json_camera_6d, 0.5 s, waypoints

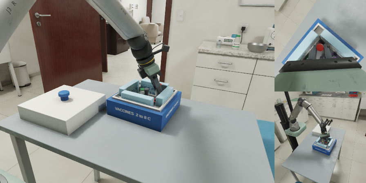R 85 -14 761, 38 79 48, 29 39 -87, 23. Camera 1190, 3 -91 -40
{"arm": {"position": [0.085, -0.014, 0.761], "rotation": [0.879, -0.472, 0.075, 0.286, 0.394, -0.874], "gripper": 0.023}}

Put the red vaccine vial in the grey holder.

{"arm": {"position": [0.085, 0.000, 0.767], "rotation": [0.878, -0.473, 0.076, 0.288, 0.393, -0.873], "gripper": 0.000}}
